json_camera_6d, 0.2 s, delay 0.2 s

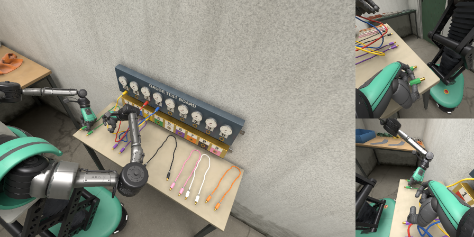R -378 53 956, -43 78 46, -65 -62 44, 15, tips 18 26 107, 17 68 108, 6 43 74, -10 40 66, -21 39 59. L -589 65 1132, -38 81 45, -75 -55 36, 2, tips 17 -36 105, 19 -61 108, 6 -44 63, -9 -41 57, -21 -41 52. Base. Camera 967, 8 -63 -77
{"right": {"position": [-0.378, 0.053, 0.956], "rotation": [-0.626, 0.108, -0.772, -0.651, -0.617, 0.442], "gripper": 0.015, "thumb": [0.018, 0.026, 0.107], "index": [0.017, 0.068, 0.108], "middle": [0.006, 0.043, 0.074], "ring": [-0.010, 0.040, 0.066], "little": [-0.021, 0.039, 0.059]}, "left": {"position": [-0.589, 0.065, 1.132], "rotation": [-0.535, 0.201, -0.821, -0.753, -0.554, 0.355], "gripper": 0.002, "thumb": [0.017, -0.036, 0.105], "index": [0.019, -0.061, 0.108], "middle": [0.006, -0.044, 0.063], "ring": [-0.009, -0.041, 0.057], "little": [-0.021, -0.041, 0.052]}, "base": [0.000, 0.000, 0.000]}

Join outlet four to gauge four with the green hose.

{"right": {"position": [-0.393, 0.059, 0.974], "rotation": [-0.583, 0.146, -0.799, -0.704, -0.582, 0.407], "gripper": 0.015, "thumb": [0.018, 0.026, 0.107], "index": [0.017, 0.069, 0.107], "middle": [0.006, 0.043, 0.075], "ring": [-0.010, 0.040, 0.066], "little": [-0.021, 0.039, 0.059]}, "left": {"position": [-0.588, 0.039, 1.086], "rotation": [-0.535, 0.199, -0.821, -0.753, -0.553, 0.357], "gripper": 0.000, "thumb": [0.019, -0.046, 0.100], "index": [0.020, -0.050, 0.102], "middle": [0.006, -0.045, 0.063], "ring": [-0.010, -0.043, 0.056], "little": [-0.021, -0.041, 0.052]}, "base": [0.000, 0.000, 0.000]}
